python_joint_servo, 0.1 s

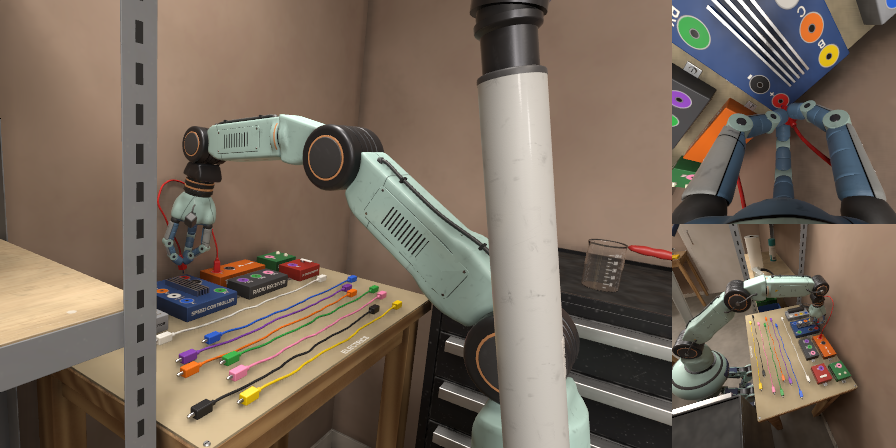R joints 4 37 49 5 73 -21, 661 -26 74, 17 6 -98, 95 27 18, 4, tips 0 -3 143, 13 5 145, -12 6 145. Torso joints 127. Base. Camera -112 595 356, 53 -83 -19, -83 -55 8
arm.servo_j([0.069, 0.643, 0.847, 0.087, 1.274, -0.359])
arm.gripper.move(0.004)
arm.move_thumb(0.000, -0.003, 0.143)
arm.move_index(0.013, 0.005, 0.145)
arm.move_middle(-0.012, 0.006, 0.145)
torso.move(0.127)
base.move(0.000, 0.000, 0.000)

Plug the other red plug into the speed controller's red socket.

arm.servo_j([0.114, 0.570, 0.999, 0.223, 1.138, -0.447])
arm.gripper.move(0.000)
arm.move_thumb(0.000, 0.006, 0.138)
arm.move_index(-0.004, -0.002, 0.135)
arm.move_middle(0.004, -0.002, 0.135)
